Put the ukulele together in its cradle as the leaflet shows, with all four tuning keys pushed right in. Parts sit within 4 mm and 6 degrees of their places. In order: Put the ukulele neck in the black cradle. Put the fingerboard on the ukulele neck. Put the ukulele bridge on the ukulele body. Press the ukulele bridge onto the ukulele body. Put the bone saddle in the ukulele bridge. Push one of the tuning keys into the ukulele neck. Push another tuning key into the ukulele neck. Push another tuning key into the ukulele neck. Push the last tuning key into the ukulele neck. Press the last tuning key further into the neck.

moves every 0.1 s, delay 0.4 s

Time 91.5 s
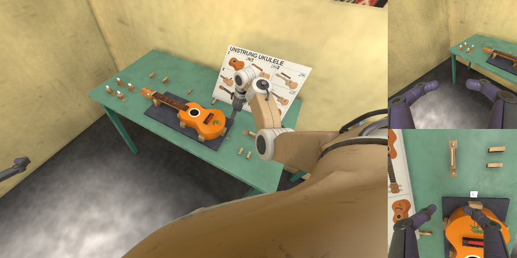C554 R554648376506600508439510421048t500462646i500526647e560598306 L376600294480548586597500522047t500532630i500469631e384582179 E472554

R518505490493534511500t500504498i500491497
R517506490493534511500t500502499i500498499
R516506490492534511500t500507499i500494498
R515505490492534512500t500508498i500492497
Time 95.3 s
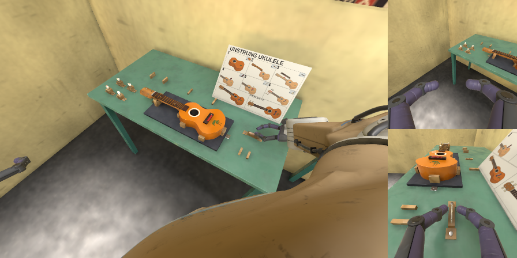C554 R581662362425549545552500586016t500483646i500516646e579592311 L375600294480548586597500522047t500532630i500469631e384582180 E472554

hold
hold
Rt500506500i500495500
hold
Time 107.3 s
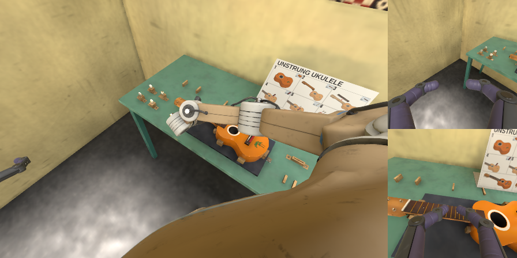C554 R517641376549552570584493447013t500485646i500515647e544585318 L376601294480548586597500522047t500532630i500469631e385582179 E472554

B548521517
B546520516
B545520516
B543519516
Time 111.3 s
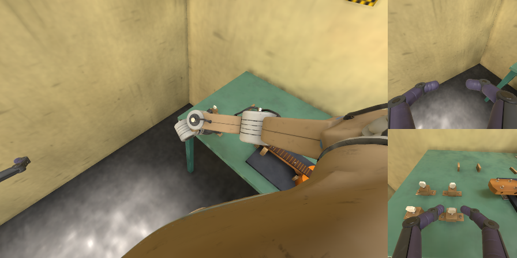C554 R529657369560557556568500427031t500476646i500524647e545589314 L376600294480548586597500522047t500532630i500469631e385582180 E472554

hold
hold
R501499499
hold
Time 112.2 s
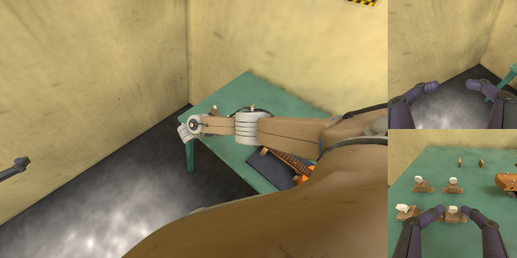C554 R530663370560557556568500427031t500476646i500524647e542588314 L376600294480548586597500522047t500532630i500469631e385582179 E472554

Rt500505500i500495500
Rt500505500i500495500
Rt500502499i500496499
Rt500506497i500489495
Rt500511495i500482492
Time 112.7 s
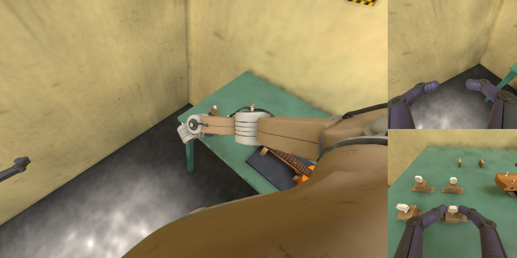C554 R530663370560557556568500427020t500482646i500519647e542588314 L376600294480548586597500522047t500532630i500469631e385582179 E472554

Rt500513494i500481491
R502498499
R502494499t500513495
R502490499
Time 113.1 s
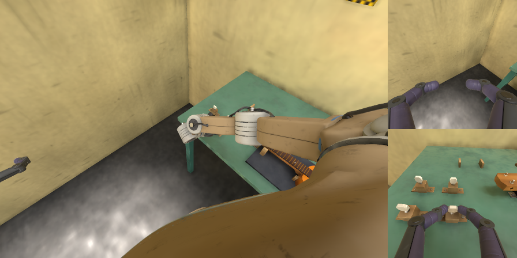C554 R530663370560557556568500427016t500484646i500517647e542588314 L376600294480548586597500522047t500532630i500469631e385582179 E472554

R502487499
R502484499499500500500
R501475499
R502467500
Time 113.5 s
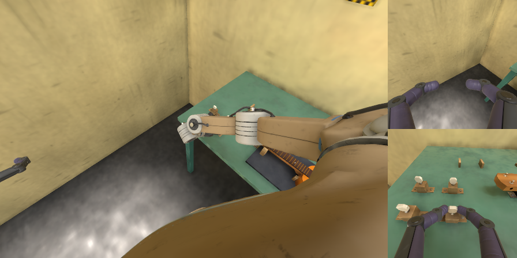C554 R530662370560558556568500427014t500484645i500515646e543588314 L376600294480548586597500522047t500532630i500469631e385582179 E472554

R502463500
R502464500
R502470500
R502478499
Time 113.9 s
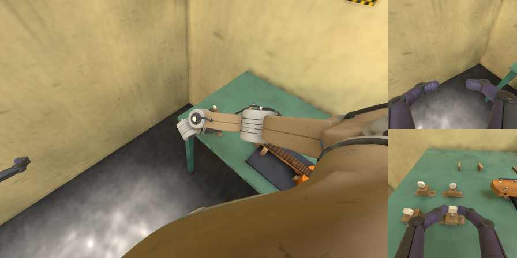C554 R530654370559558556568500427014t500484646i500515646e549589315 L376600294480548586597500522047t500532630i500469631e385582179 E472554

R502488499
hold
hold
R502499499501500500500
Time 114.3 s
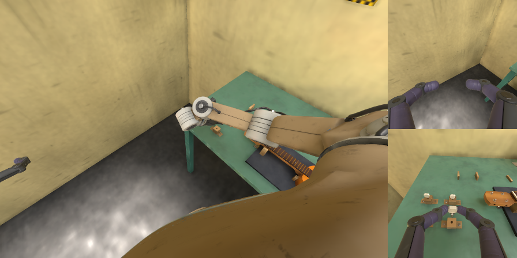C554 R530642370559559556568500427014t500484646i500515646e553591314 L376600294480548586597500522047t500532630i500469631e385582179 E472554

hold
hold
hold
B504498495
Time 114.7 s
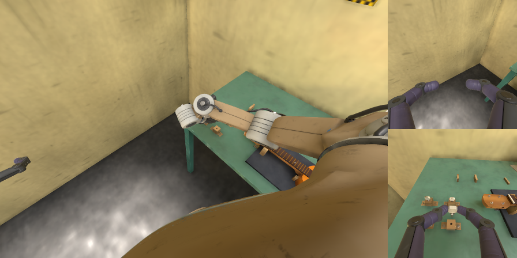C554 R531639370560558555568500427014t500484646i500515646e553591314 L376600294480548586597500522047t500532630i500469631e385582179 E472554

B510495487
R501500501 B517492478
B523489469
B529485461
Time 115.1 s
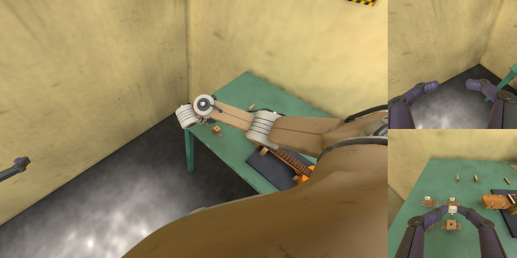C554 R531639370560558556568500427014t500484646i500515646e553592314 L376600294480548586597500522047t500532630i500469631e385582179 E472554

B535482454
B539479448
B542477444
B544477442
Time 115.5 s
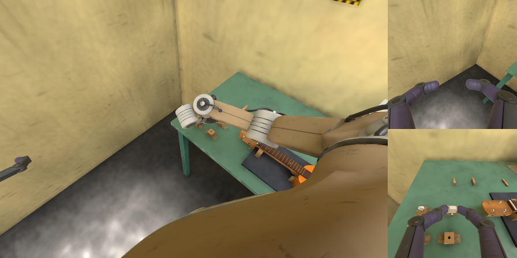C554 R531639371560558556568500427014t500484646i500515646e552591314 L376601295480548586597500522047t500532630i500469631e385582178 E472554

B545476440
B545476440
B543477442
B540479446
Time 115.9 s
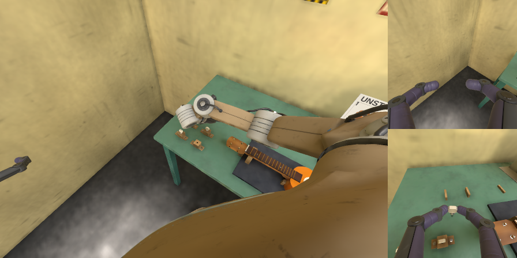C554 R531639370560558556568500427014t500484646i500515646e552591312 L376601295480548586597500522047t500532630i500469631e386582175 E472554

B536481451
B532483457
B526486465
B520490473
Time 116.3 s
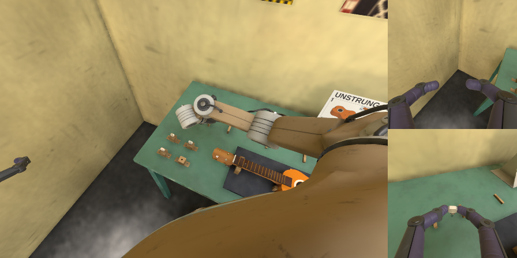C555 R531639370559558556568500427014t500484646i500515646e552592312 L376600294480548586597500522047t500532630i500469631e386582174 E472554

B514493482
hold
hold
hold
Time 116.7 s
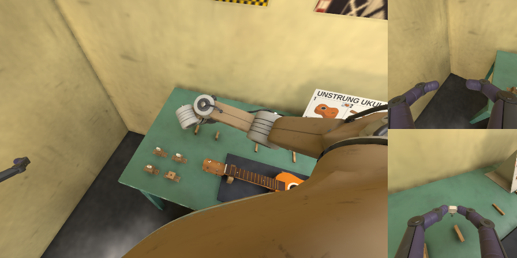C555 R531639369559558556568500427014t500484646i500515646e553592312 L376600294480548586597500522047t500532630i500469631e384582178 E472554

hold
hold
hold
hold
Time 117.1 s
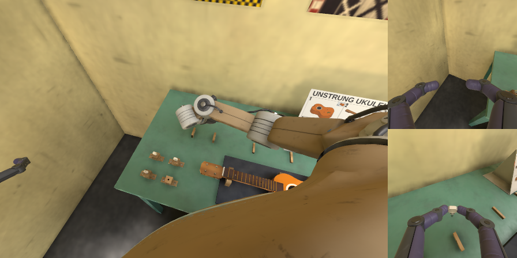C554 R531639370559558556568500427014t500484646i500515646e553592313 L376600294480547586597500522047t500532630i500469631e385582179 E472554

hold
hold
hold
hold
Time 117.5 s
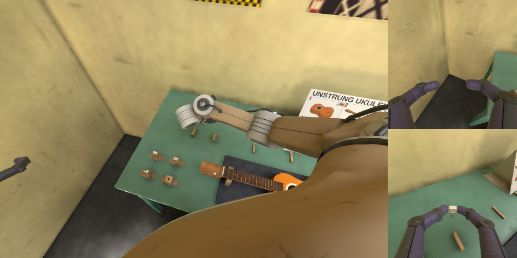C554 R531639370560558556568500427014t500484646i500515646e553592314 L376600294480548586597500522047t500532630i500469631e385582179 E472554

R493499499499494507500
R484500497498487514500
R477507493496480520500
R474514490493477523500
R474518486489475523500
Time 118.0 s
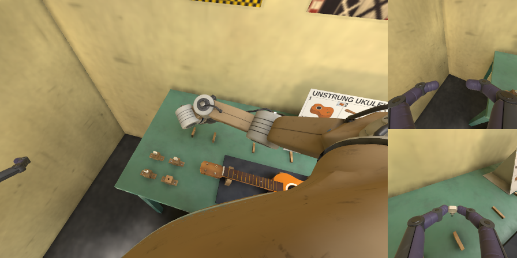C554 R530639370559558556569501427014t500484646i500515646e554592313 L376600294480548586597500522047t500532630i500469631e385582179 E472554

R476520481484475522500
R483522476480476519500
R489522473476477517500
R498520470472479513500
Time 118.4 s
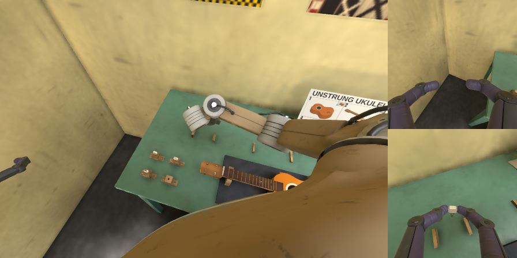C554 R521642368528572563582516445014t500484646i500515646e563594312 L376600294480547586597500522047t500532630i500469631e385582180 E472554

R505518468469481510500e506491509
R513515467467485505500e500482519
R520510468465489501500e493474527
R525505471466493498500e488471529
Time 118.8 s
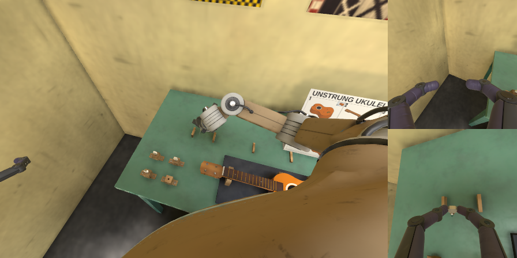C554 R511652359487589544591528469014t500484646i500515646e576592312 L375600294480548586597500522047t500532630i500469631e384582180 E472554

R527501473468495496500e482469529
R526498476471498495500e476468527
R524497480474501494500e469471523
R520498484479502494500e465479515
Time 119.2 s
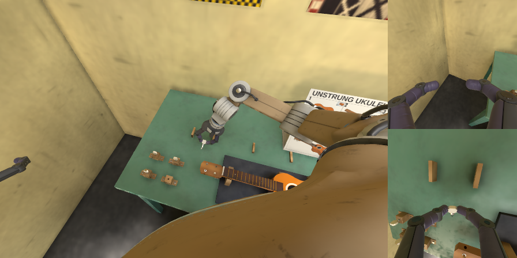C554 R515659344474597497594524478014t500484646i500515646e577586318 L375600294480548586597500522047t500532630i500469631e384582180 E472554

R516500488485502495500e466488507
R509499493e478497502
R504499497498500499500i500483493e488499500
hold
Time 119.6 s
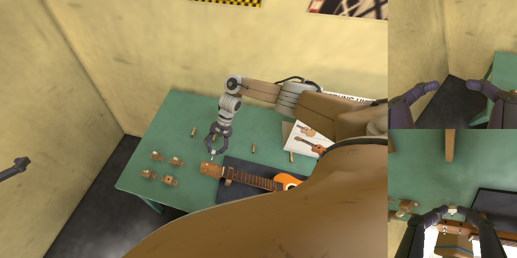C554 R525660332481588457596508474014t500484646i500515646e569574328 L375600294480548586597500522047t500532630i500469631e384582179 E472554

hold
R501497496499500499500
R500497494499499498500
hold
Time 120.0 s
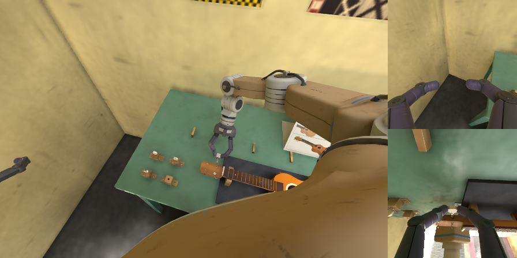C554 R529660329483582446596501472014t500484646i500515646e561572330 L376600294480548586597500522047t500532630i500469631e385582179 E472554

R501498497500500499500
hold
hold
hold
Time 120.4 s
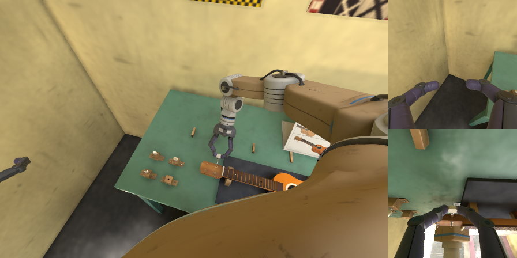C554 R529660329485582445596499472014t500484646i500515646e560571330 L376600294480548586597500522047t500532630i500469631e384582179 E472554

R500498497
R499498495
R499499493e506498501
R499499493
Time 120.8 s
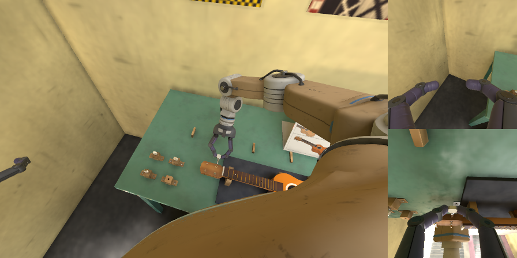C554 R529660328486582445596498472014t500484646i500515646e560571330 L376600294480548586597500522047t500532630i500469631e384582179 E472554

R500498493
R499498493
R499498492
R499499492500499501500
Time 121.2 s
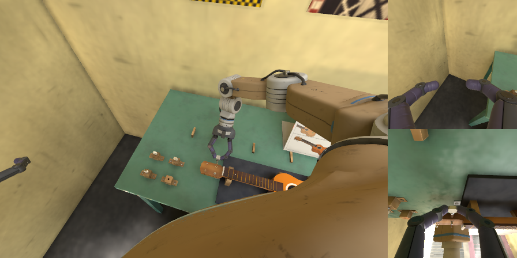C554 R528660327486582445596498472014t500484646i500515646e562571330 L376600294480548586597500522047t500532630i500469631e384582179 E472554

R499499493
R499498494e503497501
R500498494e503496502
hold
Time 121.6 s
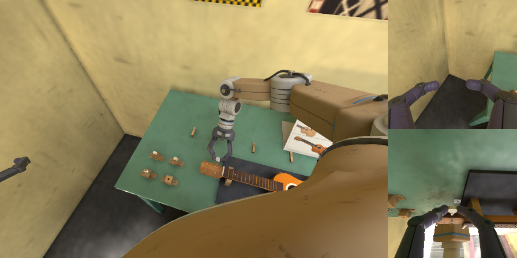C554 R528660324486582445596498472014t500484646i500515646e565572330 L376600294480548586597500522047t500532630i500469631e384582179 E472554

hold
hold
Lt500502502i500498502
Lt500507509i500488511
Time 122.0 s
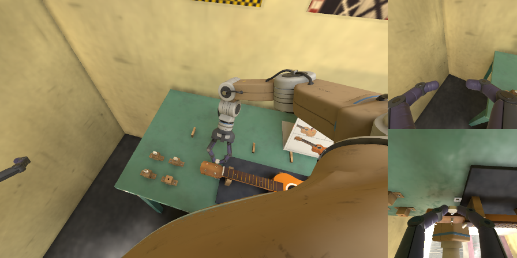C554 R527660322486582445596499473014t500484646i500515646e567571330 L376600294480548586597500522047t500532630i500469631e384582179 E472554

Lt500523516i500472516
Lt500537514i500465514
Lt500530508i500470506
Lt500518501
Lt500508498
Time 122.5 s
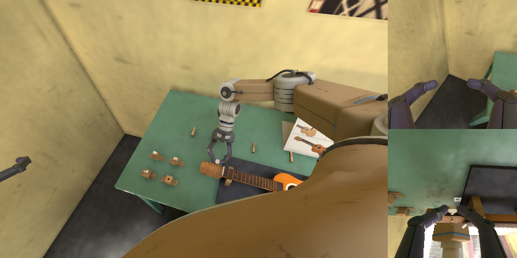C554 R527660322485582444596499473014t500484646i500515646e567571330 L376600294480548586597500522067t500541639i500456641e384582179 E472554

hold
Ri500484494 Lt500502499i500501500
Rt500506498i500492498 L508503501500502499500t500487500i500512500
Rt500499500i500501500 L518509504500506497500
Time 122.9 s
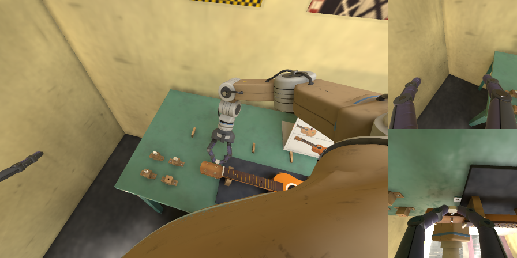C554 R527660322485582444596499473014t500484646i500515646e567571330 L376600294480548586597500522126t500571647i500427647e384582179 E472554

Rt500497500i500502500 L528519506500509495500t500488500i500510500
Rt500495500i500504499 L536529508500511494500t500493499i500510499
L541535508501511495500t500495500i500511500
Rt500497500i500503500 L543537508503511495500t500495500i500511500
